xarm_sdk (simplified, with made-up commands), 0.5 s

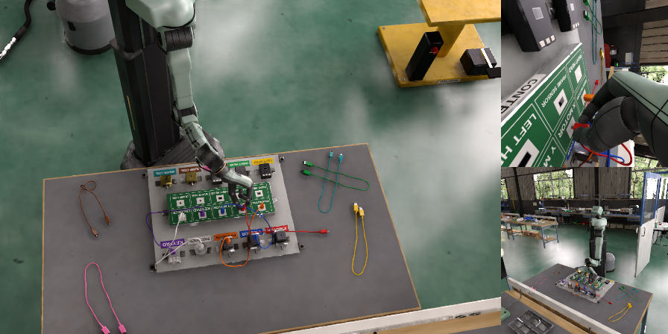R 613 -173 864, 56 -43 -71, 61 79 1, 0, tips 20 43 149, 21 70 150, 9 54 75, -14 51 67. Base. Camera 1108 -893 2754, -27 40 -87, 74 67 8
arm.set_servo_cartesian([612.6, -173.1, 863.8, 179.6, 44.8, 142.0])
arm.set_gripper_position(0)
arm.move_thumb(20.2, 43.2, 148.9)
arm.move_index(21.4, 70.3, 150.2)
arm.move_middle(8.7, 53.7, 75.4)
arm.move_ring(-13.9, 51.4, 67.4)
base.move(0.0, 0.0, 0.0)

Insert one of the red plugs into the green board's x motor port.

arm.set_servo_cartesian([615.1, -176.1, 878.5, 175.4, 41.6, 139.2])
arm.set_gripper_position(18)
arm.move_thumb(20.3, 41.1, 148.2)
arm.move_index(21.2, 72.6, 150.6)
arm.move_middle(8.7, 53.8, 75.3)
arm.move_ring(-13.9, 51.4, 67.3)
base.move(0.1, 0.0, 0.0)
